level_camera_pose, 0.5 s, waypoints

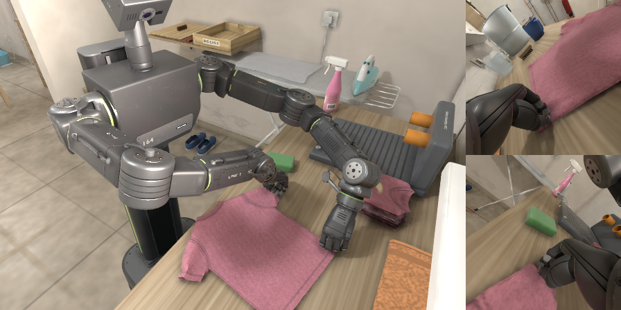R 116 635 632, 0 100 0, 69 0 72, 0, tips 14 43 99, 18 50 105, 2 46 104, -10 44 102, -24 46 92. L 243 634 440, 0 100 0, 58 1 82, 0, tips 13 -36 104, 17 -47 105, 3 -45 105, -11 -41 102, -24 -42 92. Base. Camera 647, 0 62 79, 100 0 0
R529659408500600500569500572000t500500500i500500500m500500500r500500500l500500500 L561659360500600500558501582000t500500500i500500500m500500500r500500500l500500500 B500500500

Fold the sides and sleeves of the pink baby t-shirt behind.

Rt505527479i498474487m502488494r500498500l501497500 L561659360500600499558501582000t500493499i500508500m500506500r500503500l501502500
